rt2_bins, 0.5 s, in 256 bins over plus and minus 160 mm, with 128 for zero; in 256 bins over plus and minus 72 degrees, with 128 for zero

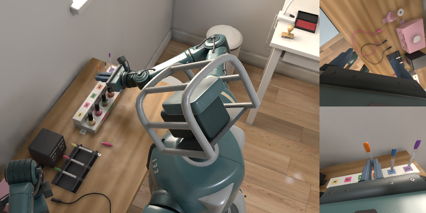R 526 -385 115, 94 -4 -34, -4 -100 0, 9. L 389 227 244, -1 -1 -100, 71 -70 0, 110. Base. Camera -20 518 1234, 19 -60 -78, -94 -35 5

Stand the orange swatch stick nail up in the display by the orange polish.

0 128 128 118 128 128 128 241 128 128 128 128 128 128 0 128 128 128
